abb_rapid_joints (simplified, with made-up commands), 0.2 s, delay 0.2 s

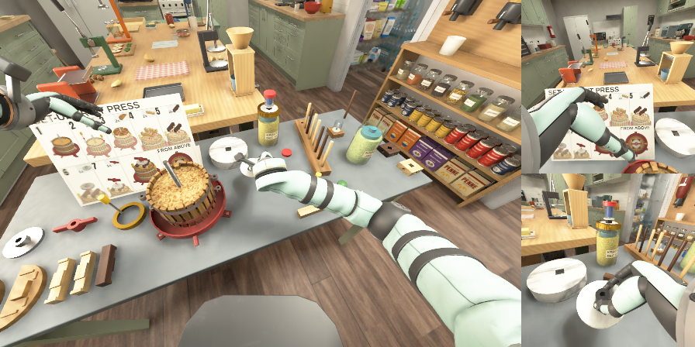R joints 58 24 -54 105 40 -102 151, 550 26 104, 35 54 -77, 84 -55 0, 10, tips 13 22 104, 13 53 105, 6 37 54. L joints 12 95 17 123 93 -74 118, 490 355 319, 41 -49 -76, -76 -64 0, 81, tips 13 10 103, 18 -89 104, 3 -89 105. Torso joints 223. Base. Head 0 42. Camera 154 2 541, 63 0 -77, 0 -100 0
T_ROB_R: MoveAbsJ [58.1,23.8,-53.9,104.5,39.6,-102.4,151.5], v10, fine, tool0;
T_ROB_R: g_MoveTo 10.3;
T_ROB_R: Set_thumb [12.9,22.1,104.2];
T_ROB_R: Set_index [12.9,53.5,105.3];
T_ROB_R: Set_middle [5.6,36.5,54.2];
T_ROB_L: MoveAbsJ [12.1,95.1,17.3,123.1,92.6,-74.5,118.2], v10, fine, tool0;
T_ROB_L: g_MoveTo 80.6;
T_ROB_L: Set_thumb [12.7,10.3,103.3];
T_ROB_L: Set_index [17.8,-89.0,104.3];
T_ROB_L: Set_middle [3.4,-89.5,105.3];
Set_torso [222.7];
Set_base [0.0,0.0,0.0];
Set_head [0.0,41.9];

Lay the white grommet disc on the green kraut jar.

T_ROB_R: MoveAbsJ [55.4,17.4,-34.3,109.2,46.5,-127.1,151.7], v400, fine, tool0;
T_ROB_R: g_MoveTo 0.0;
T_ROB_R: Set_thumb [14.5,36.7,100.3];
T_ROB_R: Set_index [15.2,38.6,100.7];
T_ROB_R: Set_middle [5.6,37.5,53.3];
T_ROB_L: MoveAbsJ [12.2,95.2,17.0,123.1,92.5,-74.4,118.3], v10, fine, tool0;
Set_head [-0.2,41.9];
